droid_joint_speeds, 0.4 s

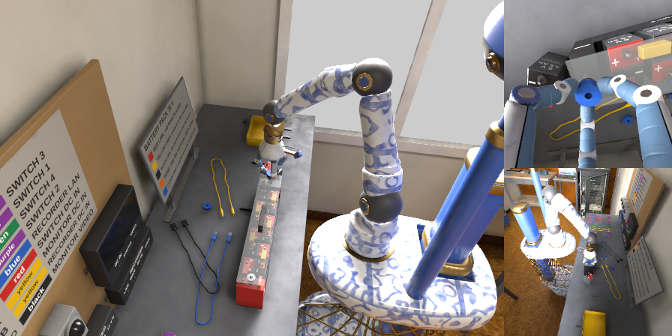R joints 63 20 34 117 -16 47 -64, 383 -214 154, -1 0 -100, 71 71 -1, 25, tips 0 -20 146, 18 9 146, -18 10 145. Torso joints 556. Base. Camera 304 771 1075, 11 -73 -67, -99 -16 2

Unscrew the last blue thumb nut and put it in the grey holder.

[0.40, 0.13, 0.50, 0.01, -0.30, 0.06, -1.93, 0.93, 0.000, 0.000, 0.000, -0.002, -0.001, -0.001, 0.000, 0.003, 0.000, 0.000, 0.000, 0.000, 0.000]
